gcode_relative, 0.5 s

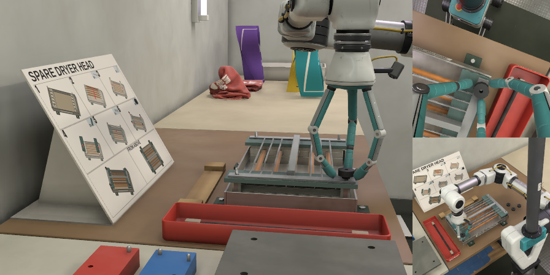R 344 206 69, 0 0 -100, 13 99 0, 35, tips 0 -24 200, 20 12 199, -21 12 199. Camera 368 1149 325, 22 -95 -21, -97 -23 0

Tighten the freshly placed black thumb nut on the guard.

G91 G1 X0.0 Y-0.7 Z0.1 A0.0 B0.0 C-3.5 S24.8
M100 (thumb) 0.0 6.0 0.0
M100 (index) -4.2 -2.1 0.2
M100 (middle) 3.9 -2.0 0.0
